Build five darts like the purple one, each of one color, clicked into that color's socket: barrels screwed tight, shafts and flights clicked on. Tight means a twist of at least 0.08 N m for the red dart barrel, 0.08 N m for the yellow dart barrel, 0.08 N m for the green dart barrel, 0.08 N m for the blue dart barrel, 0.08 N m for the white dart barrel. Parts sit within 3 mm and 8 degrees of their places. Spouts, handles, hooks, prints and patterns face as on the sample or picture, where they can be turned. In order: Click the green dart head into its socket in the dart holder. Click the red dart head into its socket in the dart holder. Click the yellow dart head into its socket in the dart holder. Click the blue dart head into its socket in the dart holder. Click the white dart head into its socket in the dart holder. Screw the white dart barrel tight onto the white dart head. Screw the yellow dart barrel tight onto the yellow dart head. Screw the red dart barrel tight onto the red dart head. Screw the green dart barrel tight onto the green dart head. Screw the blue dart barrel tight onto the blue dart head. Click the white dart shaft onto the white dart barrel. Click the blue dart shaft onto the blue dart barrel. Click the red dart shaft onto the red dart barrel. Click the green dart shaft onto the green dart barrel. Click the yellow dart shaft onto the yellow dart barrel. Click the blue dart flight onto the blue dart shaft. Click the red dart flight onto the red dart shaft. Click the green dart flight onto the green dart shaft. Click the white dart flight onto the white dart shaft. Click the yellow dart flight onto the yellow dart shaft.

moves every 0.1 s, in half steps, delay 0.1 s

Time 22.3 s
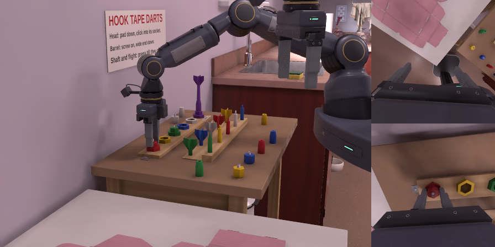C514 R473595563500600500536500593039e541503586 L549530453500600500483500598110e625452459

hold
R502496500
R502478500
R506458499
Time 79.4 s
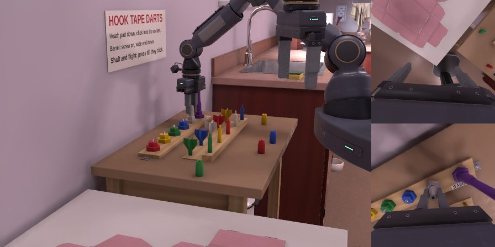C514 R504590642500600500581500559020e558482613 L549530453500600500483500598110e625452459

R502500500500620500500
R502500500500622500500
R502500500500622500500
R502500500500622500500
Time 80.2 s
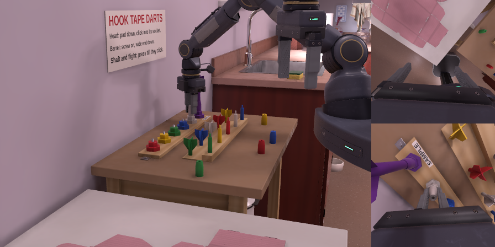C514 R503590642500600500542500409021e551485600 L549530453500600500483500598110e625452459

R504500499500626500500
R502500500500618500500
R502500500500602500500
R502500500500576500500
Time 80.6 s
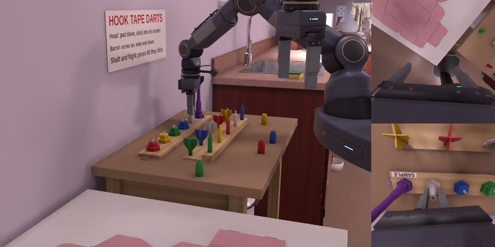C514 R503590642500600500458500409022e548489594 L549530453500600500483500598110e625452459

R504500499500544500500
R502500500500518500500
R502500500
hold
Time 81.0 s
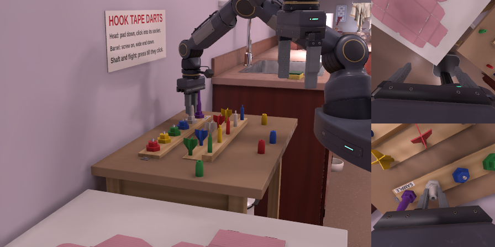C514 R504590642500600500435500424021e547489592 L549530453500600500483500598110e625452459

R502500500500500500516
hold
hold
hold
hold
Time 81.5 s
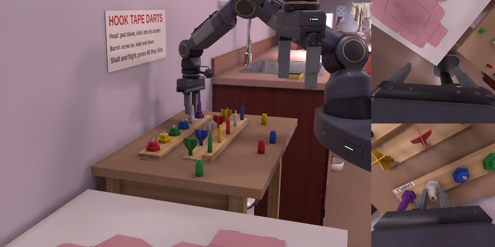C514 R503590642500600500435500424037e547490592 L549530453500600500483500598110e625452459

hold
R502496500
R502490500
R502478500500496500500
R502460500500478500500
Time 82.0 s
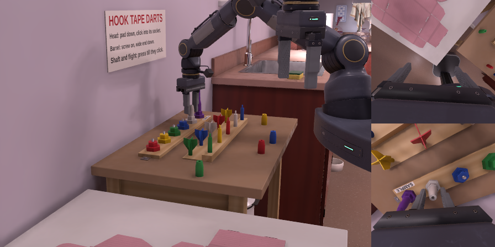C514 R504589642500600500436500423037e547489592 L549530453500600500483500598110e625452459

R504446499500456502500
R514440500500428502500
R526446500500406500500
R549460502500394500500
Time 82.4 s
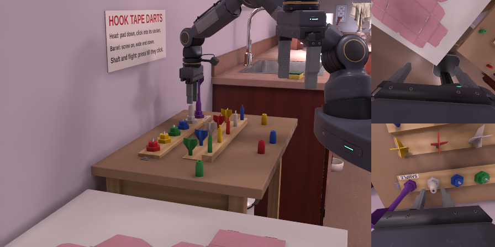C514 R505578642500600500470500405037e552482593 L549530453500600500483500598110e625452459

R573478502500392500500
R592490503500392500500
R604496503500390500500
R610498502500390500500
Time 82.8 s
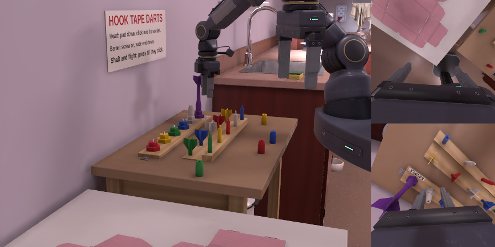C514 R521574643500600500547500412037e565469599 L549530453500600500483500599110e625452459

R610498502500392500500
R612498502500392498500
R612502502500390498500
R610512502500390500500
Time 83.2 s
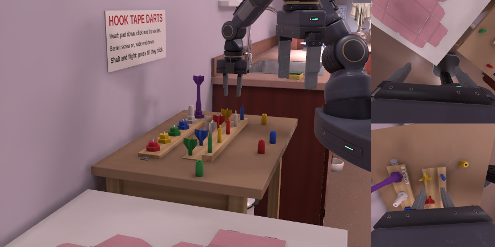C514 R547574643500600500599500483037e588457610 L549530453500600500483500598110e625452459

R604528503500394500500
R596550503500396500500
R582566503500402498500
R559560503502424498500
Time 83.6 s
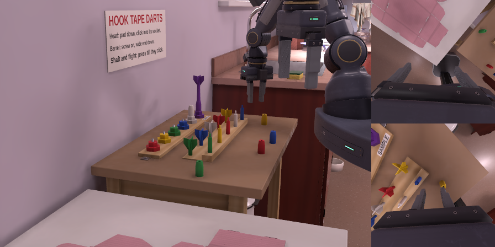C514 R565582644499600500588501548037e596456615 L549530453500600500483500598110e625452459

R535538500500452500500
R518518499500476500500
R510506500500492500500
hold
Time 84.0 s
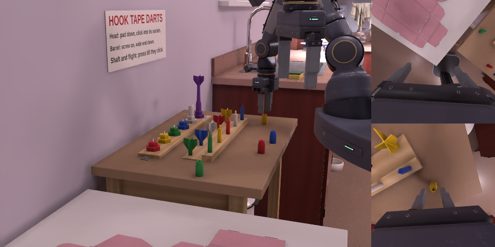C514 R572590644500600500569500573037e593459620 L549530453500600500483500598110e625452459

hold
R500498498
hold
R502508500
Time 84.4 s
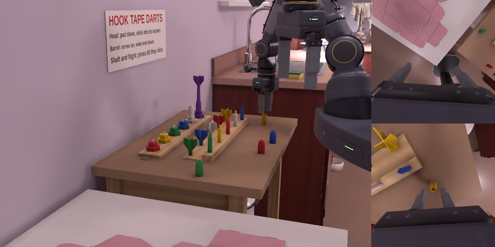C514 R572590644500600500569500573037e593459620 L549530453500600500483500598110e625452459

R502526502
R500538502
R500540500
R502530500500500500463
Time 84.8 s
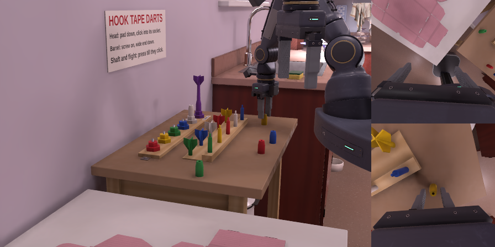C514 R572596644500600500569500573037e589463623 L549530453500600500483500598110e625452459

R502516500
R502504500
R502500500
hold
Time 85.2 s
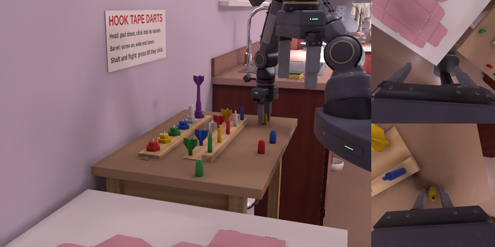C514 R572599644500600500569500573026e586466626 L549530453500600500483500598110e625452459

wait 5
R502500500
hold
hold
R502496500500498502500
R502492500500494502500
R502484500500472500500
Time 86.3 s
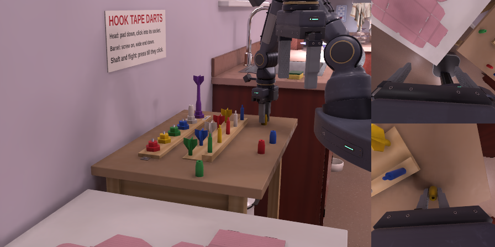C514 R572599644500600500568500573021e587465625 L549530453500600500483500598110e625452459

R502476500500446500500
R495466495500418500500
R486458488500398500500
R461452472500388500500
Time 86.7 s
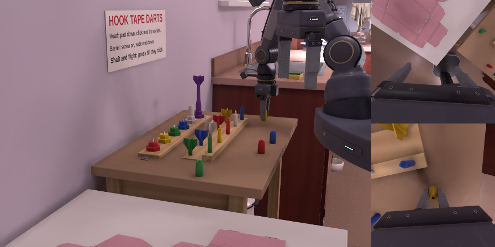C514 R571594644500600500537500593021e591462624 L549530453500600500483500598110e625452459

R434446454500386500500
R413442439500388500500
R402442431500388500500
R395444428500386500500
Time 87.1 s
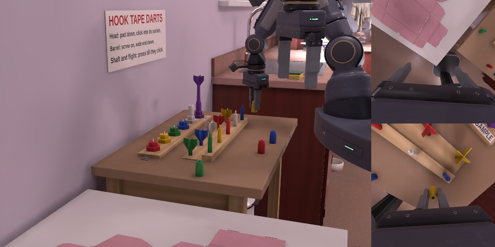C514 R558583635500600500457500590021e597458620 L549530453500600500483500598110e625452459

R397452430498388500500
R397460428498388502500
R397468428498386502500
R399478429500388500500
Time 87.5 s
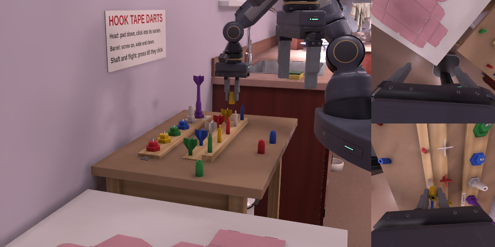C514 R536573620500600500404500527021e592459619 L549530453500600500483500598110e625452459

R397484428500388500500
R397494428498388502500
R399504429498388502500
R400518431500388502500
